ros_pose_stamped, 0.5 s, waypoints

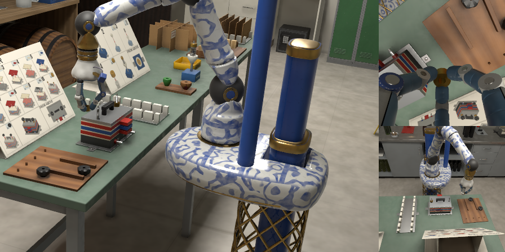R 434 235 1034, 0 0 -100, 89 46 0, 15, tips 0 -15 146, 13 8 147, -14 9 146. Base. Camera -324 1637 1635, 27 -89 -38, -94 -32 8
pose: {position: {x: 0.4344, y: 0.2345, z: 1.0336}, orientation: {x: -0.520, y: -0.854, z: 0.000, w: 0.002}}
gripper: {position: 0.0154}
thumb: {thumb_x: 0.0000, thumb_y: -0.0150, thumb_z: 0.1462}
index: {index_x: 0.0134, index_y: 0.0078, index_z: 0.1465}
middle: {middle_x: -0.0143, middle_y: 0.0085, middle_z: 0.1458}
base: {forward: 0.0000, left: 0.0000, turn_left: 0.000}

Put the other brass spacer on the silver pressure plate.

pose: {position: {x: 0.4529, y: 0.1257, z: 1.0257}, orientation: {x: -0.520, y: -0.854, z: 0.004, w: 0.001}}
gripper: {position: 0.0011}
thumb: {thumb_x: 0.0000, thumb_y: -0.0003, thumb_z: 0.1384}
index: {index_x: -0.0055, index_y: -0.0041, index_z: 0.1346}
middle: {middle_x: 0.0035, middle_y: -0.0022, middle_z: 0.1349}
base: {forward: 0.0000, left: 0.0002, turn_left: 0.000}
